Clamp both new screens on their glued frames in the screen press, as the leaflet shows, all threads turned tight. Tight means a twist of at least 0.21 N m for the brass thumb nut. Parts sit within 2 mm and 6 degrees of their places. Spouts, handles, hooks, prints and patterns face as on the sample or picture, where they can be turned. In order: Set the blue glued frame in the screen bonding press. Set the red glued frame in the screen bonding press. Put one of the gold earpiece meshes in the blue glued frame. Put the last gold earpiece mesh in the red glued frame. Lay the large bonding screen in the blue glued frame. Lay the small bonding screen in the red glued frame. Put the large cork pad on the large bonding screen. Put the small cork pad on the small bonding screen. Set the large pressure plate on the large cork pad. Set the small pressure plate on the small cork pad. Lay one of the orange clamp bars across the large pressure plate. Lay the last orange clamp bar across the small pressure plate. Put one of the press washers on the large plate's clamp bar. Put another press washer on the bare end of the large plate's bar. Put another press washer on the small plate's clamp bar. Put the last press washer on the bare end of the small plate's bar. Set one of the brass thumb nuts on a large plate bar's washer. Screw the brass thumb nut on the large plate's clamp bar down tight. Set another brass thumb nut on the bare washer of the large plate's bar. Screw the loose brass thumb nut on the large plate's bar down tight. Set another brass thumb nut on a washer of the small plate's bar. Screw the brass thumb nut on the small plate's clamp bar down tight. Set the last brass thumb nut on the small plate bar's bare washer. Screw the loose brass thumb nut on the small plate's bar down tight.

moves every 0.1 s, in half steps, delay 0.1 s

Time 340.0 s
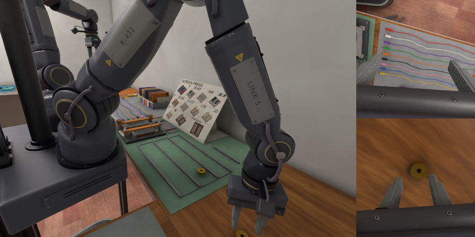C520 R547595321500600500403500522043e507469323 L377513513500600500430500571110e359448437

hold
R496502496
R494506494500502500500
R489514491
R487522489
R489524489
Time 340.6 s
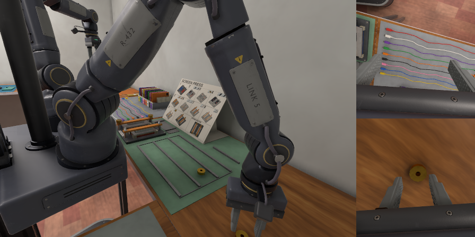C520 R546597320500600500403500523043e507470322 L377513513500600500430500571110e359448437

R494518494
R498510498
R498504500
hold
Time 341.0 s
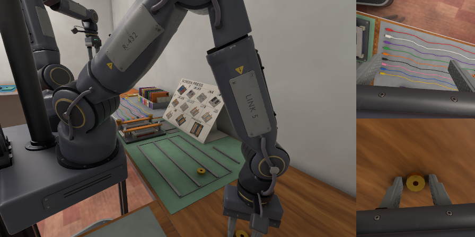C520 R544601319500600500403500523043e509472321 L377513513500600500430500571110e359448437

hold
R498498500500500500480
hold
hold
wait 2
